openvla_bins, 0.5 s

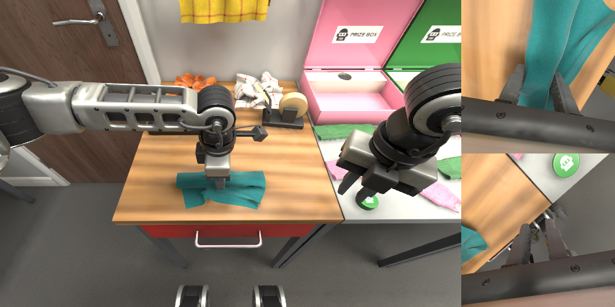R 229 71 384, 0 62 79, 86 40 -31, 22. L -25 57 495, 0 61 79, 1 79 -61, 38. Base. Head 0 52. Camera 1249, 0 -62 -79

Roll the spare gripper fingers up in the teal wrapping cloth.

128 128 128 128 128 128 50 128 128 128 128 128 128 111 128 128 128 128 128
